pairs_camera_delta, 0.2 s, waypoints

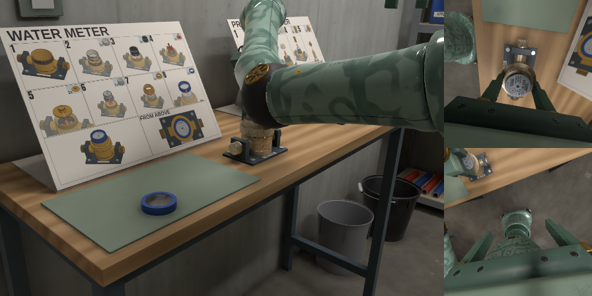R 338 -266 743, -2 94 34, 75 -22 63, 110. L 76 -64 876, -2 94 35, -67 -27 70, 58. Base. Camera 319, 2 -94 -35

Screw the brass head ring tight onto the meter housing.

R: position x=+0 y=+0 z=-1 rotation rx=+0.1 ry=+0.0 rz=+0.0 | L: position x=-1 y=+0 z=-2 rotation rx=+0.2 ry=-0.1 rz=+0.4 grip=+14 | base forward=+0 left=+0 turn_left=+0.0
